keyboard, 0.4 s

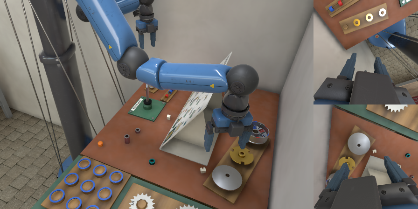R 206 543 503, 0 100 0, -99 0 -11, 94. L -40 529 1147, 2 100 0, -90 1 -44, 49. Base. Camera 704, 1 62 79, 100 -1 0

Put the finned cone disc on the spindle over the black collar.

R> d11 f51 s44 e15
